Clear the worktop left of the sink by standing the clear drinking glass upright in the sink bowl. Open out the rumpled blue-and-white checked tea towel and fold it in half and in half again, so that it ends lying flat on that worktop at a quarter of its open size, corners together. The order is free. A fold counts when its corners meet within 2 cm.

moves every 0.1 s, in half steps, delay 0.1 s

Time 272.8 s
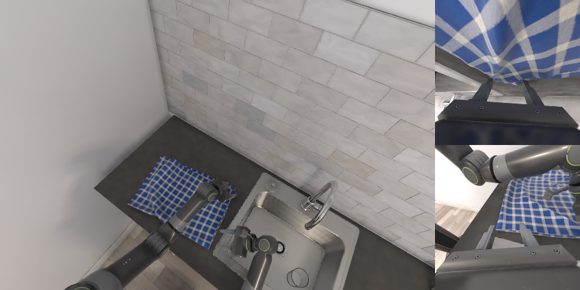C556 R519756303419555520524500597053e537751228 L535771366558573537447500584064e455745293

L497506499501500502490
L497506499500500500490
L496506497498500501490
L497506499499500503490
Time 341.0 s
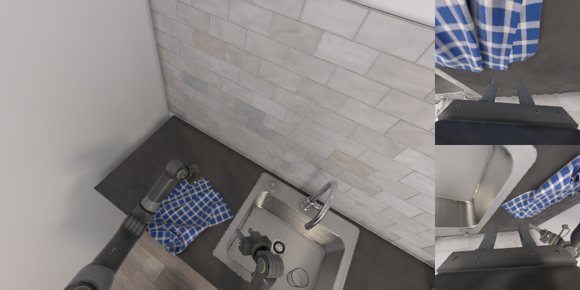C556 R543738308475571566404476489046e537753226 L495755377545584530444500583040e429740308

hold
hold
L502500499
hold
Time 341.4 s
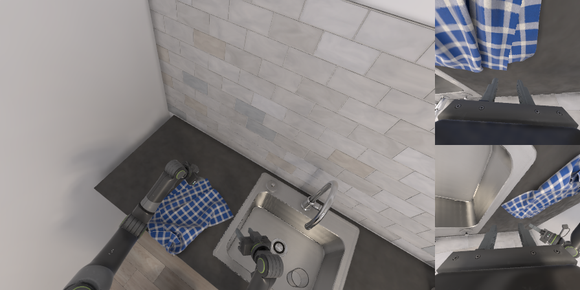C556 R543738308475571566404476489046e537753226 L495755377545584530444500583040e429740308

hold
hold
R492512511502492495500 L510516488500502500500
R482528527504482489500 L522536480500506500500
R480534532503480487500 L526544476500506500500
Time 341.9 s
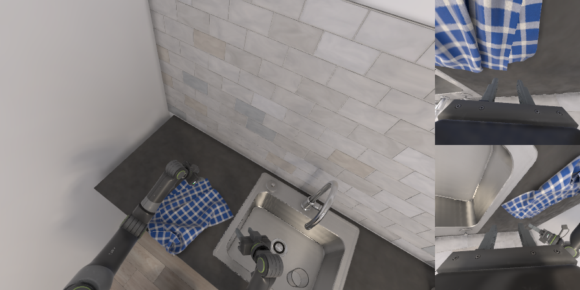C556 R542739309474571566404478486046e536753227 L496757377545584530444500583040e430741307

R480532532503480487500 L525542479500504500500
R480530532503478487500 L520538481500504500500
R481530529503478487500 L513532487
R481532529505480487500 L508528494
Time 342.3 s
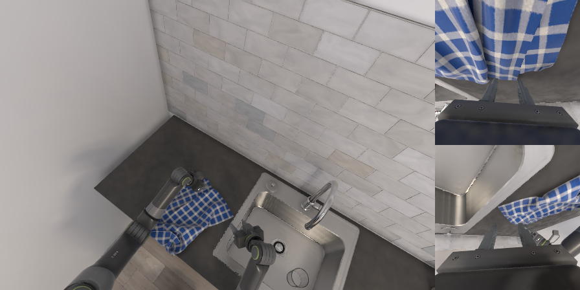C556 R537746317470572562406487470046e531752230 L501767373546584528448500585040e433745302

R479532530505480487500 L504524496500500500489
R479532530503480487500 L503512496
R483528529504480489500 L500508496500500500500
R491518518502488495500
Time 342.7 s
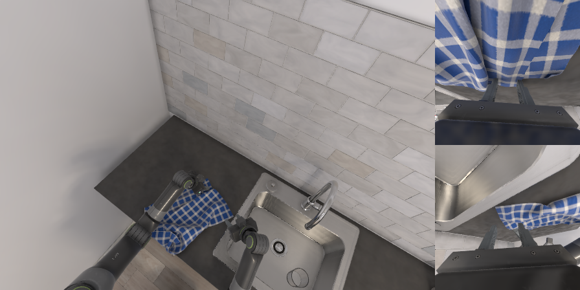C556 R533754325468574559411497455046e527750233 L502771372547584529448500585041e434747301

hold
hold
L498508496498500501490
hold
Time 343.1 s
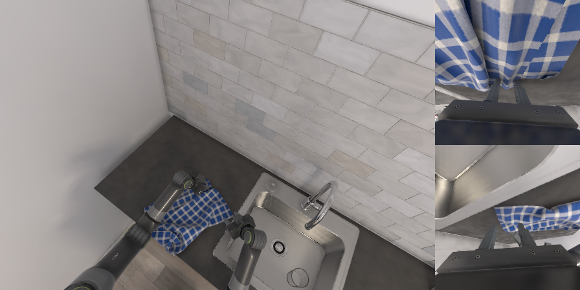C556 R531756327466574558414500450046e527749234 L502771372547583529448500586030e434747301

L498508496498500501497
hold
L498508496498500501491
hold
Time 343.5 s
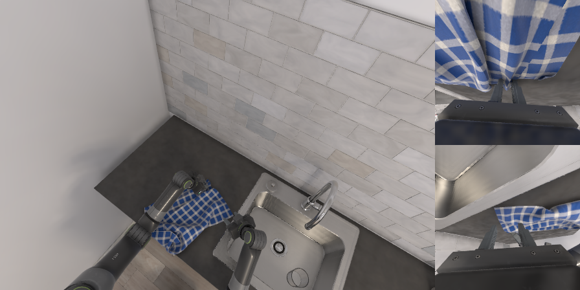C556 R531756327466574558413500450046e527749234 L503771372547583529448500586018e434747301

L496508497499500503495
hold
hold
hold
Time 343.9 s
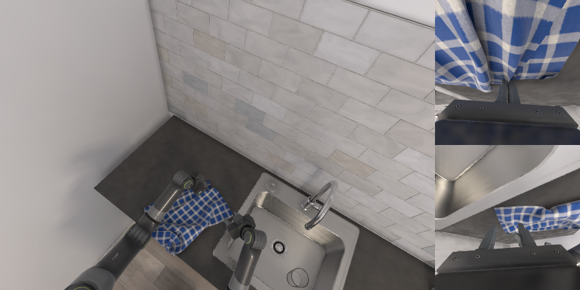C556 R531756327466574558413500450046e527749234 L503771372547583529449500586003e434747301

hold
L497508499498500501490
hold
hold
L496504497499496503500
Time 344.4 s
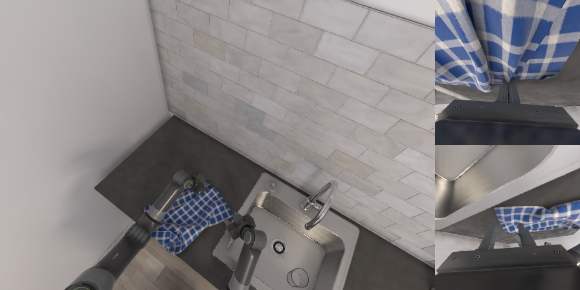C556 R531756327466574558413500450046e527749234 L503771372548583528449500586003e434747301

L491484500499484503500
L482464504498472501500
L470458508500468500500
L460470509500468500500
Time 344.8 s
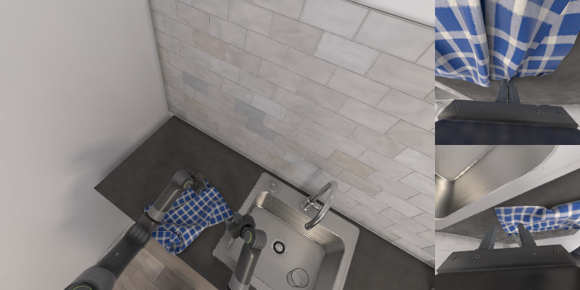C556 R531756327466574558413500450046e527749234 L500766373542584534437501577003e434747301

L452490510500472500500
L453506510500478500500
L471520505500488500500
L488526499501496502500
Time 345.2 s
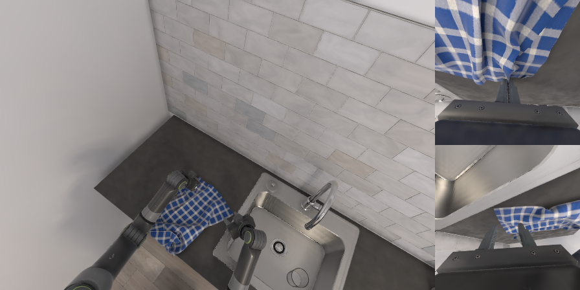C556 R531756327466574558413500450046e527749234 L490766376535584541423501564003e429748301

L498516496
L502504495
hold
hold
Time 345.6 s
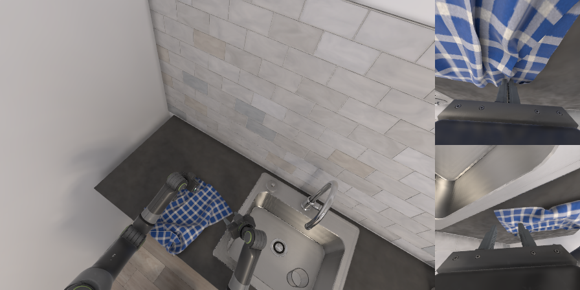C556 R531756327466574558413500450046e527749234 L490769376534584542423500564003e428749299

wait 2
L497500504
L495504507
L498508501
L505510493502500499510
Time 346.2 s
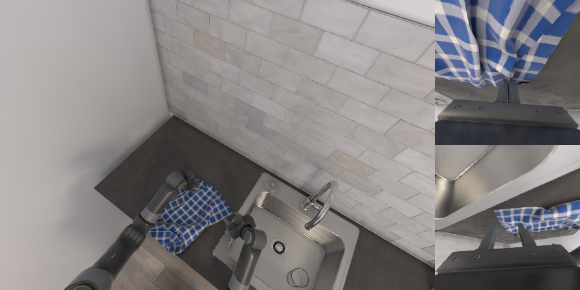C556 R531756327466574558413500450046e527749234 L489770377535584542423500564003e428749300

L506506490500500500508
hold
hold
hold
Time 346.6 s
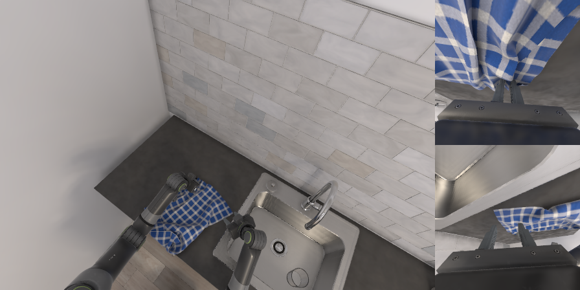C556 R531756327466574558413500450046e527749234 L490771376535584542423500564012e428750299

L501502497
hold
hold
hold
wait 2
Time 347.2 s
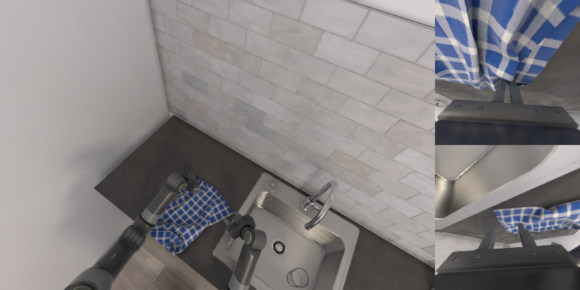C556 R531756327466574558413500450046e527749234 L490771376535584542423500564011e428750299

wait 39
L499502498500498500509
L496502500
L493502504500500500519
L491502504
L493502504500500500520
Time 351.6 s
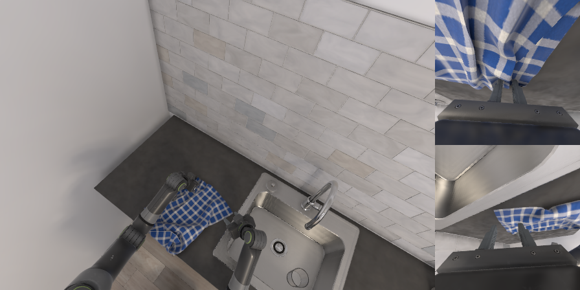C556 R531756327466574558413500450046e527749234 L489771377535584542423500563027e427750299

L493502504
L493502504
L491502504
L491502504
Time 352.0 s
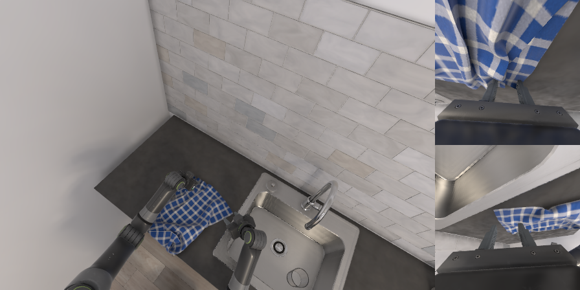C556 R531756327466574558413500450046e527749234 L487771378535584542423501563040e426749300

L492502502
L493500499
L493488495
L488474490501500502506
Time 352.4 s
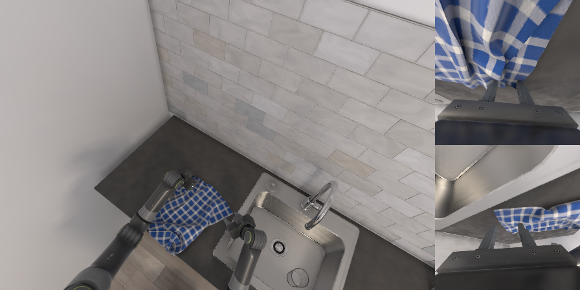C556 R531756327466574558413500450046e527749234 L486770379535584542423501563040e425749300

L482464486
L479462484
L486474489
hold
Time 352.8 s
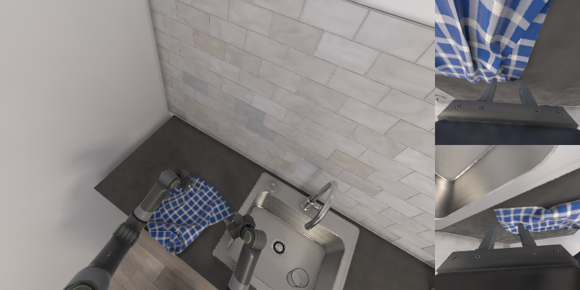C556 R531756327466574558413500450046e527749234 L482764377535584542423500563046e421748301

hold
hold
hold
hold
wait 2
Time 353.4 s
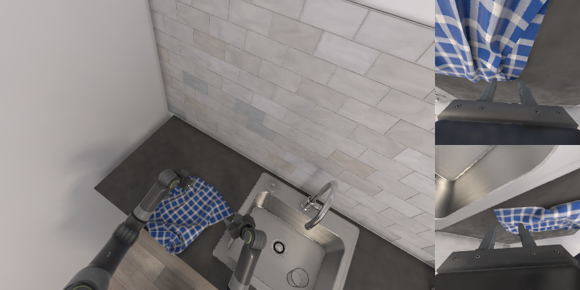C556 R531756327466574558413500450046e527749234 L482763377535584542423500563046e421748302

L501496497
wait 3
L502500495498488501510
L505502493496478502521
L512502492496474502500
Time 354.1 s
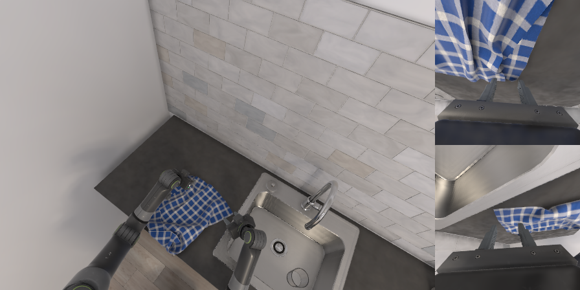C556 R531756327466574558413500450046e527749234 L482764377532584543419501559046e422748301

L510504493497474504529
L507506492497474504500
L507506492496476502500
L504516494498484501500
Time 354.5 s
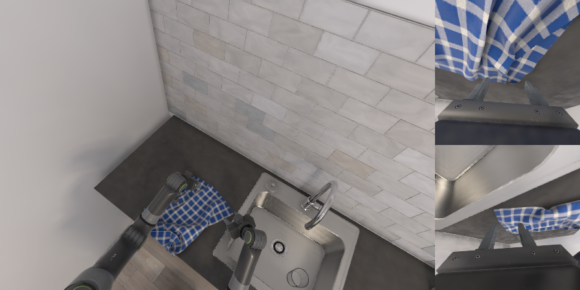C556 R531756327466574558413500450046e527749234 L484765375521586546409500541077e429749299

L502526495
L499528498
L499522498
L500512496
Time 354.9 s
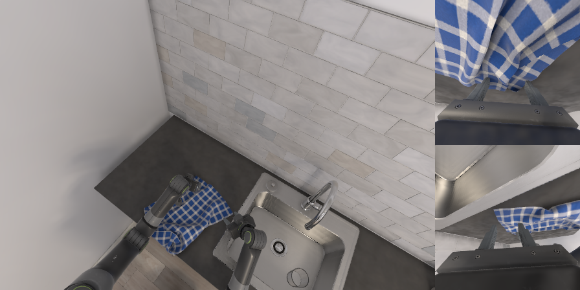C556 R531756327466574558413500450046e527749234 L484771375519587547407500537077e431751297

hold
hold
L501504497498500501492
hold
L500504496499500503492
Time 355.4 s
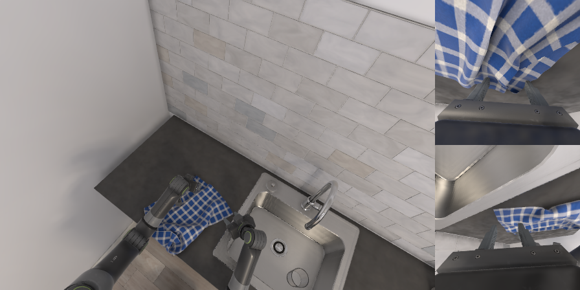C556 R531756327466574558413500450046e527749234 L485771375519586547407501537077e431751297

hold
hold
hold
L496504497498500501492
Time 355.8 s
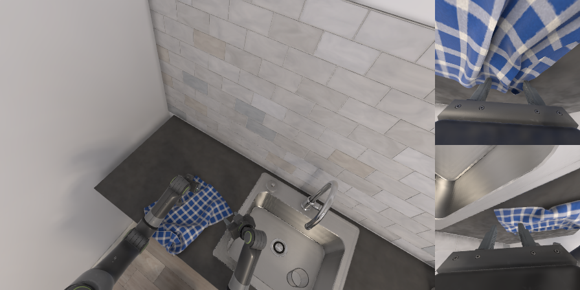C556 R531756327466574558413500450046e527749234 L485771375519586547407500537069e431751297

L495504498
L491504500501500502493
L489504501
L489504501498500501492
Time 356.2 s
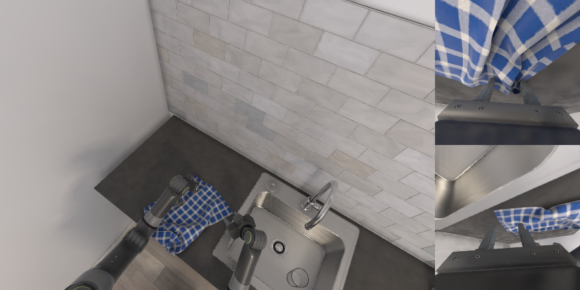C556 R531756327466574558413500450046e527749234 L484771375519586547407500537055e431751297

L489504501
L487504502
L487504502
L489504501
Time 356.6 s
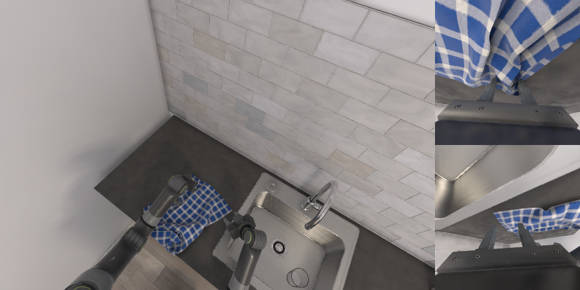C556 R531756327466574558413500450046e527749234 L482771376519587546407501537047e429751297

hold
hold
hold
R495514513501496497500 L497504499501500502508
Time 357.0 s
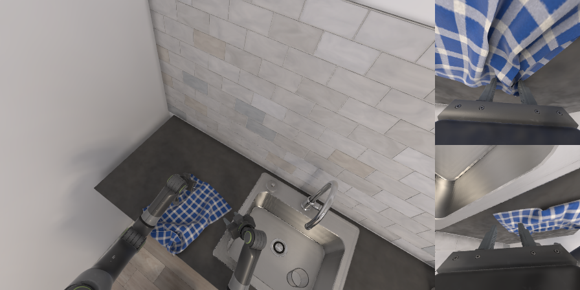C556 R531756327466574558413500450046e527749234 L481771376519586546407501537047e428751298

R490530529501494497497 L497502499501500502515
R488536535500494500500 L495502498
R490536534500492500500 L491502500498500501522
R490532525 L489502501
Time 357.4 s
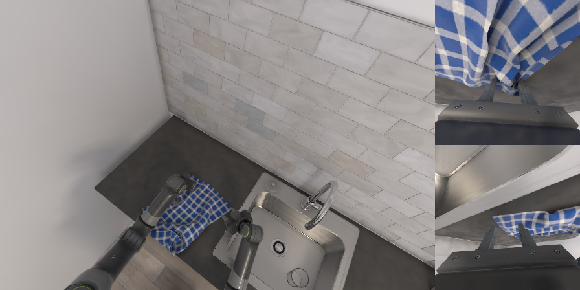C556 R529763334464574556416500446046e527747236 L481771377519586547407501537047e428751298

R493530517500498500500 L489502501501500502529
R494528510 L489502501
R495524507502500499489 L489502501
R496514502 L489502501
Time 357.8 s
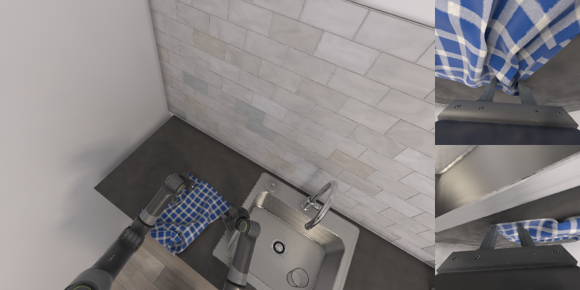C556 R528770338463575556417501444036e527745238 L479771377519586547407500537053e426751298

R499504498500500500489 L493502499499500503500
L497498499504500512500
R503502496500500500500 L501492497508502521500
L501494497505500515500
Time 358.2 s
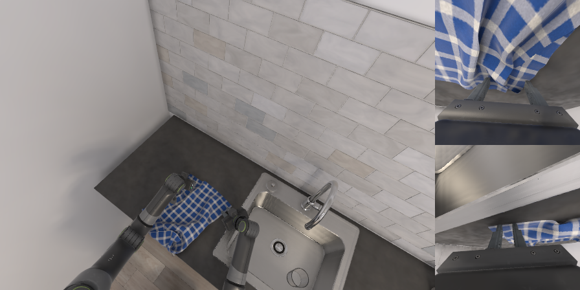C556 R527771338463574556417501444021e527745239 L478770378514586548407495537076e427750298

L501498497501500506500
hold
R501502497500500500490
hold
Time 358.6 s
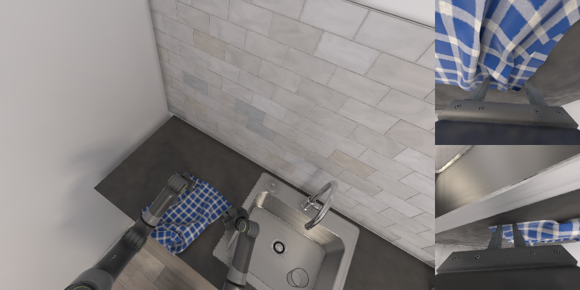C556 R527771338463574556417500444021e527745238 L478770378511586549408490537076e429750298

hold
hold
hold
hold
R501502497499500498489
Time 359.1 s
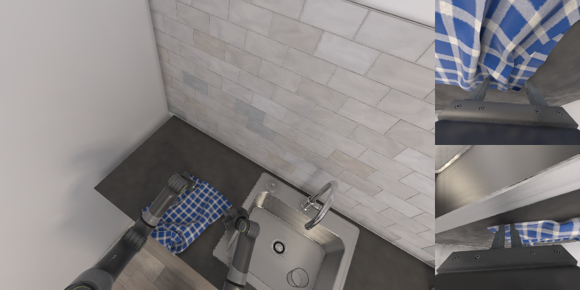C556 R527771338462574556417500444011e527745238 L478770378511586549408490537076e429750298

hold
hold
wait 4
R502500495
R500496496 L497500499
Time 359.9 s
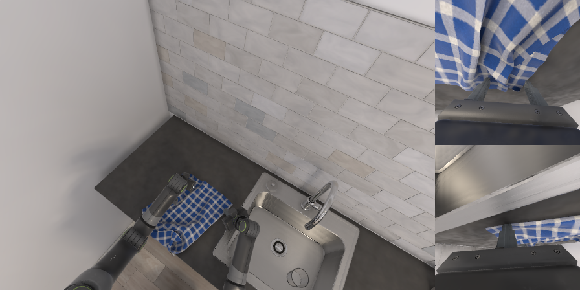C556 R527771339463574556417501444000e527745239 L478770378511586549408490537076e429750298

L488500504
L478500511501500502500
L473500513
L470500512
